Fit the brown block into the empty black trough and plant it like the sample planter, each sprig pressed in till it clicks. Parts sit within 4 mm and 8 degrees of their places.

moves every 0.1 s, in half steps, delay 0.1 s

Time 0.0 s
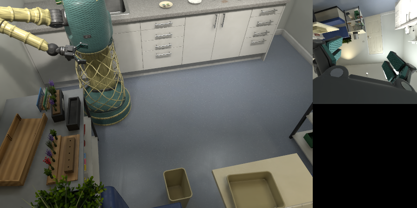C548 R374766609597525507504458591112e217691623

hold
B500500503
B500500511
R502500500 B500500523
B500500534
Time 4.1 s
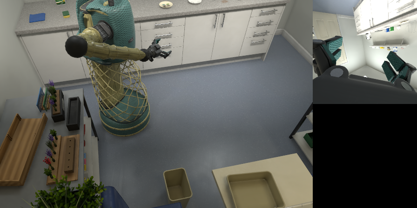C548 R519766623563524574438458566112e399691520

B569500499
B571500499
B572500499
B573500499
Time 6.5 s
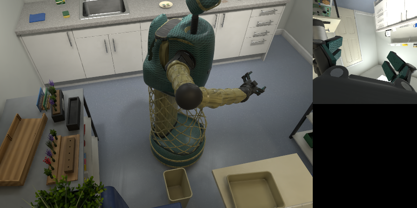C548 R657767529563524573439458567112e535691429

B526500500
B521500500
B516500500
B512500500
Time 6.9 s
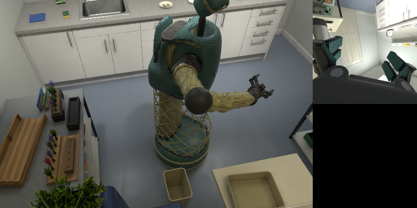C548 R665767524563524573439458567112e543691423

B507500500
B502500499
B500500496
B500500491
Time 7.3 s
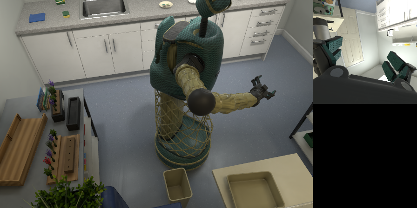C548 R665766522564524573439458567112e544691422

B500500485
B500500479
B500500472
R498498500 B500500466
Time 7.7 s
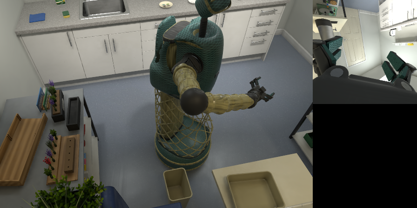C548 R661767516568524569443458571112e533691423

B500500461
B500500456
B500500450
B500500445
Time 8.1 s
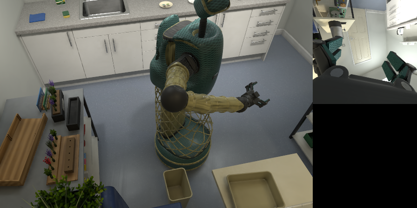C548 R649766503577524559453458578112e510691429

B500500441
B500500437
B500500433
B500500429
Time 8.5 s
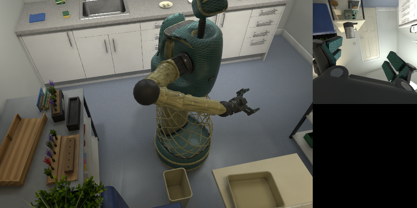C548 R630766487587524543469458586112e479691442

B500500426
B500500423
R500500500 B500500421
B500500419
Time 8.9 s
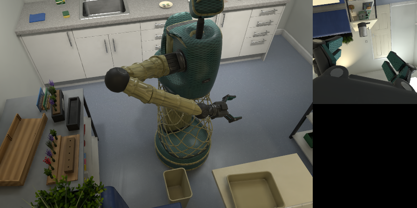C548 R603766474595524522490458590112e446691465

B500500418
B500500417
B500500417
B500500416
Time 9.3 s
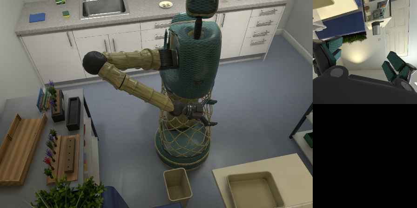C548 R571766467597524497513458590112e416690498

B500500416
B500500418
B500500419
B500500421
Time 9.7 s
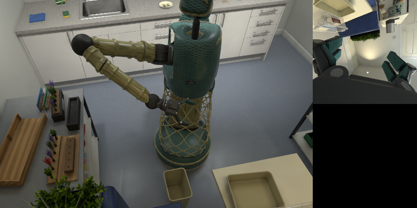C548 R538766468593524472536458583112e397690538

B500500423
B500500425
B500500429
B500500433
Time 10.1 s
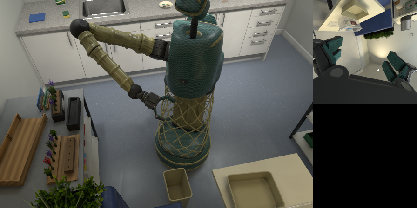C548 R510766477584524452554458573112e388690577

B500500436
B500500440
B500500444
B500500449
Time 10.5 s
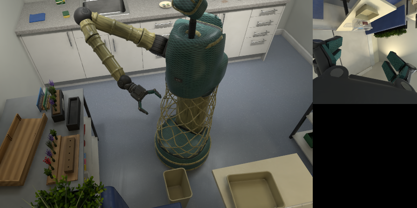C548 R489766488574524437567458562112e388690609

R504500499 B500500455
B500500461
B500500466
B500500471
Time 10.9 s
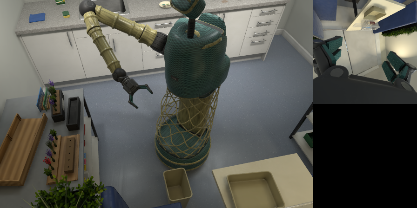C548 R476767498565524428574458553112e391691630

B500500477
B500500483
R503500496 B500500490
B500500496
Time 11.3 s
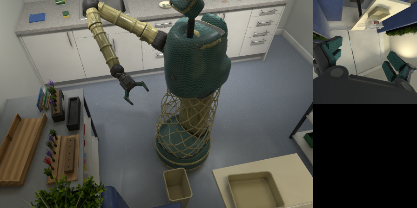C548 R471766503561524425577458549112e393691639

hold
hold
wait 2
R498500498497500504500
R493502493495498507500
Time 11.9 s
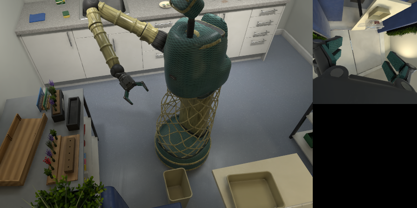C548 R471766502561525424577460549112e393691640

R486504488490496513500
R480508485485494520500
R475510482480492525500e491516494
R467512477477490531500e489520492
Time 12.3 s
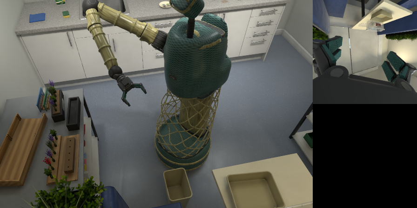C548 R467768499561525424579477556112e392693638

R460516473474488538500
R454518470469488544500
R449522467466486547500e485530492
R441526466465486551500
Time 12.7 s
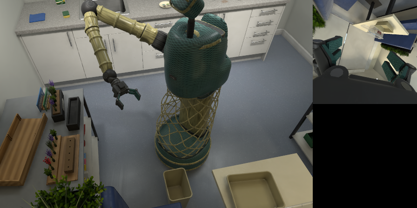C548 R456772493560527425574517565112e390698636

R435532465463484555500
R430536467462482559500
R424540466462482563500e483538489
R418544467463482567500e483544491
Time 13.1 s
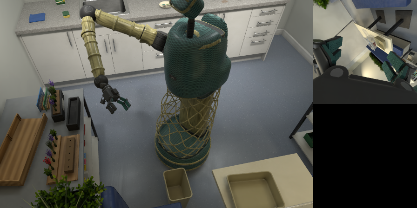C548 R440780485557532424546564562112e386705632

R414550470463480569500
R409552473464480571500
R407556475468478572500e487536490
R404558479470478572500
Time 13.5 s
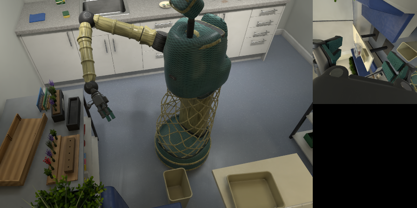C548 R420792480550541424493590544112e383714630

R402562482472478573500
R401562488476476571500e491534492
R402560490481476570500e491538492
R404560495483478568500
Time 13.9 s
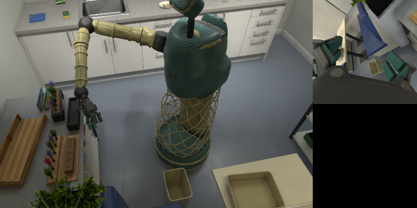C548 R398806477539551424439577521112e381723628

R405558499486478565500
R408556504489478559500
R416554507493478556500e494532497
R423548510496480552500
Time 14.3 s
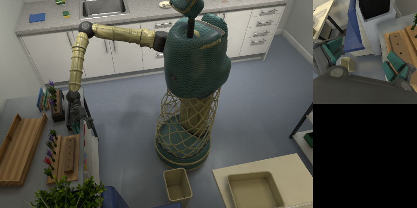C548 R377819478527560425409541500112e379730627

R429542511497482546500
R438536510498484538500
R448532510499488532500e498518500
R458526509500490528500e498516500
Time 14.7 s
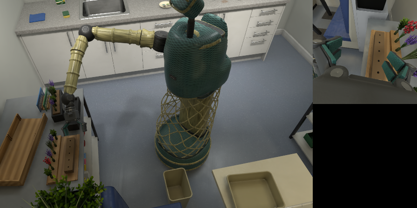C548 R363827480518566427402512487112e379735626

R468520509500492522500e498510498
R479512505502494514500e500504500
R489506502e500500498
R496502499502500502500e500498498
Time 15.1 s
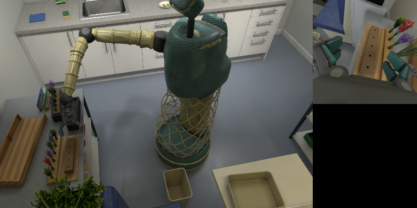C548 R357831482514568428402501482112e378737626

Re500500500
hold
hold
R498510477500502500488
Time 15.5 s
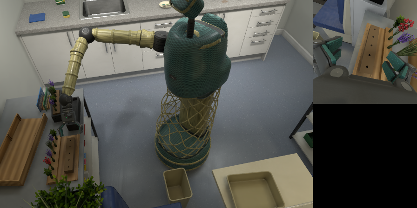C548 R357831482513568428402500482112e378737626

R491524452500502500465
R487540427500502502500
R481546416500504502480
R483546426
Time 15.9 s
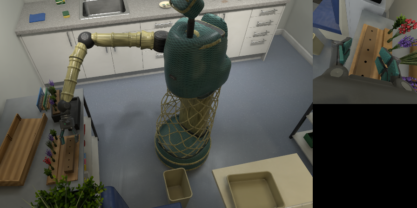C548 R354839468512569428401500484074e378744611

R489544444500504500500
R495540469
R500534486
R501520496500500502500
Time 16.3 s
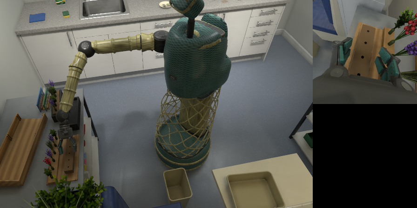C548 R352848460511569428401500485074e379751601

hold
hold
R502498500500500500460
R502498500500500500460
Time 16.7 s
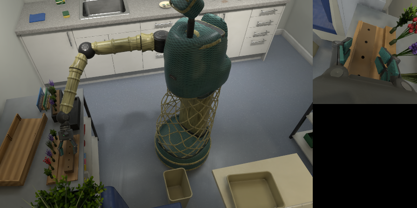C548 R352849459510569428401499485074e379752601

R500500500500500500460
R500500500500500500469
hold
R500500502
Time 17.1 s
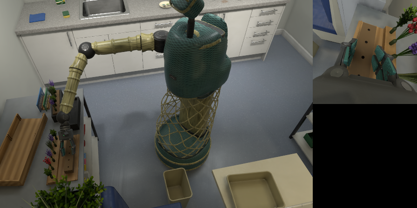C548 R352849459511569428401499485051e379752601

hold
R502500498
hold
hold
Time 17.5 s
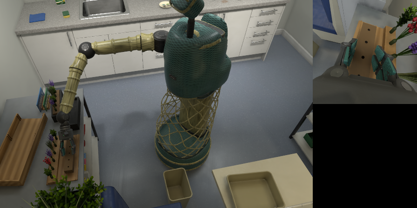C548 R352849460510569428401499485051e379752601

hold
R502480502
R502460511
R503446535
R505444559
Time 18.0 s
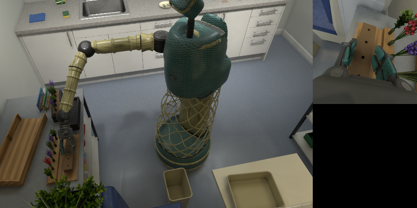C548 R352843461510569428401499485051e379746605

R503446580
R505448592
R505452598
R504458602
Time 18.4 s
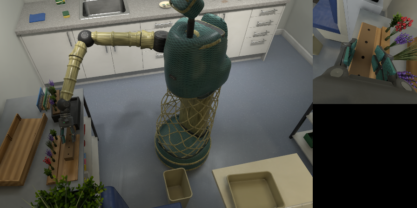C548 R353832480510569428401499486051e379736625

R504470604
R503478606500498500500
R503486608
R501492609e523516609
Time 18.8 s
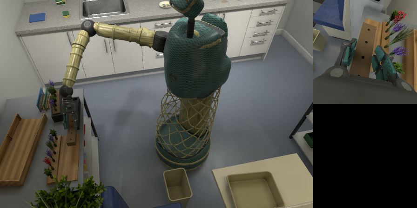C548 R354826503510568428401499485051e382733649

R501496609502498500500
R501498609
R499500609500498500500
R499500607
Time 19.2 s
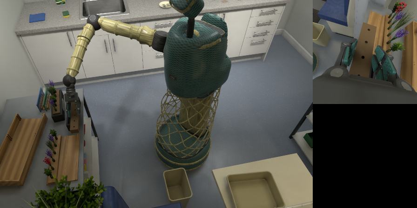C548 R354826527511569428401499484051e389737672

R499500597
R499502579
R499500555
R501498535
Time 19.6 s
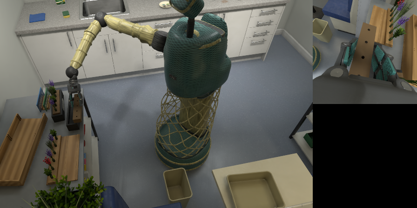C548 R354826546511568428401499484051e397743688

R501498520
R500498512
hold
hold
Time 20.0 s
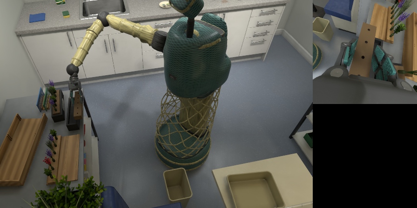C548 R354826551511569428401499484051e399744691

R502498498
hold
hold
hold
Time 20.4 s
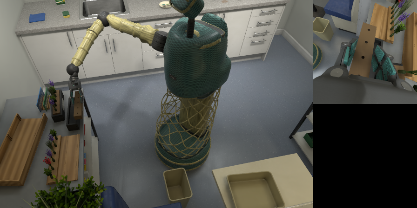C548 R354826550511569428401499484051e399744691

R481502495504500501500
R457506491506500501500
R445510487508500501500
R445512489508502501500
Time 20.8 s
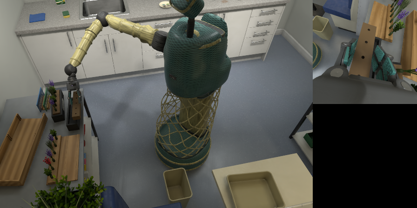C548 R347827550511571430401500484051e395741685

R462512494506502501500
R482514497
R494516499
R500516498
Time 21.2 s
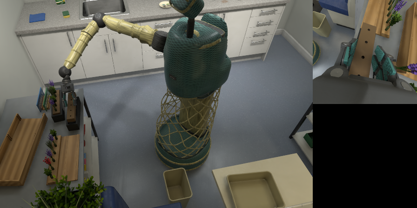C548 R340831549511573432401500484051e393740680

R503512496e498508498
R503506494
R503506494
R503504492498500500500
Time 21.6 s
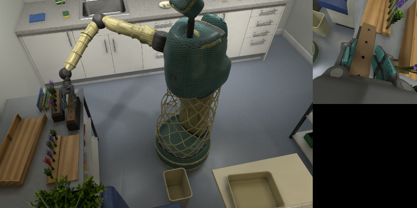C548 R340834548510573432401500485051e392741679

R503506496494500499500
R502510498492500499500
R502518500492500499500
R502522500
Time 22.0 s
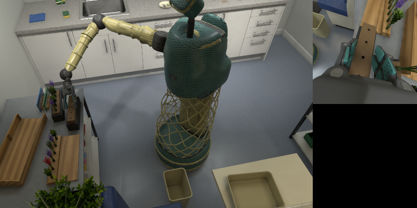C548 R340836548511570429401500485051e392744679

R502518498
R505512497
R507510497
R507508497
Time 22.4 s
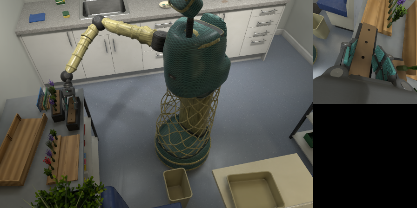C548 R340841548511569428401500485051e392745678

hold
hold
hold
R505502497500500500518
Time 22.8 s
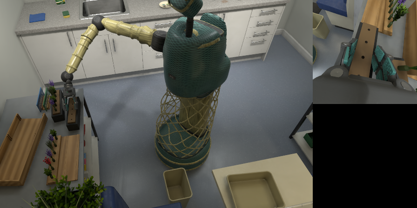C548 R340841548511569428401499485051e392745678

hold
hold
hold
R497500504
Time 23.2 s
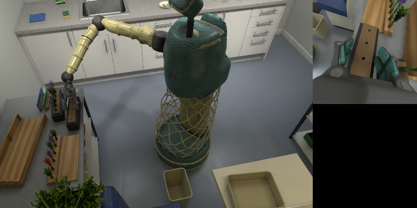C548 R341841548511569428401499485069e391745678

hold
hold
hold
hold
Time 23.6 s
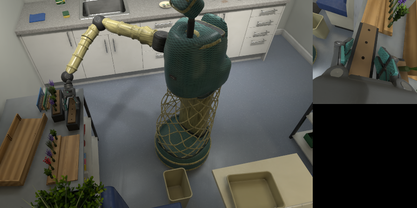C548 R340841548511569428401500485069e392745678

R505496497
hold
hold
hold
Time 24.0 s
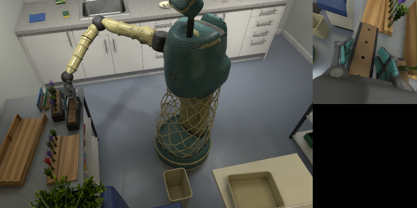C548 R340841548511569428401500485069e392745678

R502498498
hold
hold
hold
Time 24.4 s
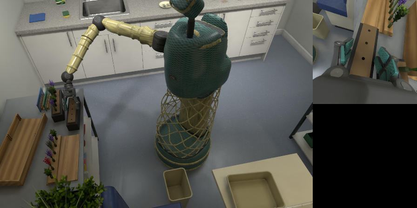C548 R340841548511569428401499485069e392745678

R502482498
R504466490
R502464472500510500500
R504474452500520500500
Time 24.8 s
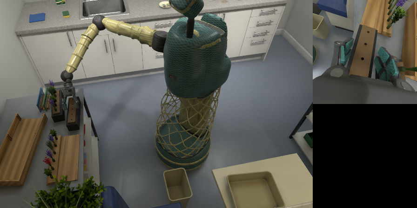C548 R340837547510569428401500486069e392743678

R503480446500528502500
R502484450500534502500
R502486460498534502500e491446466
R503492468498530502500e490432452
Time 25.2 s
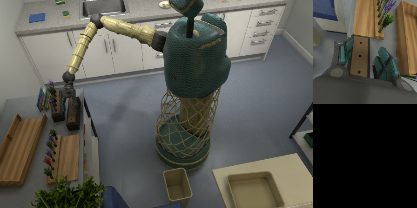C548 R340833536493568427400499508069e389733671

R502496474500526502497e489408427
R500496476500522500500e491394405
R501498482500520500500e497390392
R500498486500518500500e505392381
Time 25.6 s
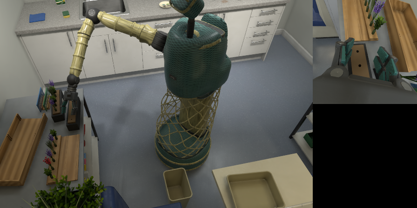C548 R341832530480567429404499526066e387712653

R499498484500518500500e510404376
R502498478500522500500e516412365
R502500472502526502500e520424365
R503502470502530502496e521444370
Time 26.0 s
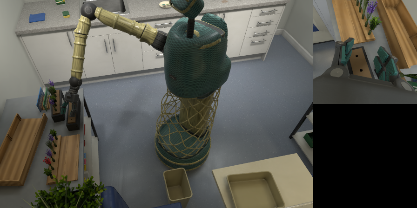C548 R340831526469567433409499541066e390695626

R503502468500534502500e526452362
R503506468500536502494e536460350
R503508466500538502500
R506510464500538500500
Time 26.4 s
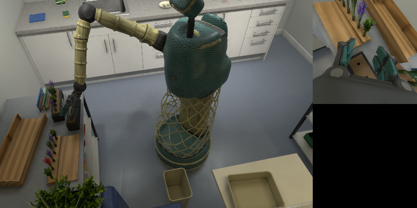C548 R340832520452566442422498563060e397686596

R506510464500538500500
R508512465500538500496
R508512463500538502500
R506512461500538502500
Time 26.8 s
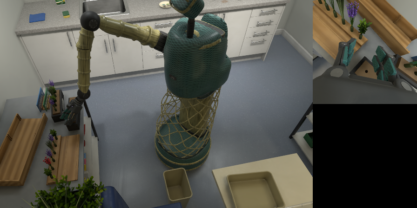C548 R340833513437565458444499583056e409685566

R507512459500538500500
R509514459500538500497
R509518455500538500500
R510518453500534500500e583536390
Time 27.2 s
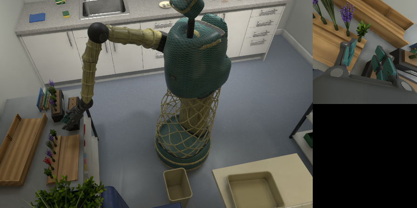C548 R340835504427564477469499595053e426689539

R511514459500524500500e564532419
R509510471498514500500e545524446
R505508483e525516472
R504506490e510508487
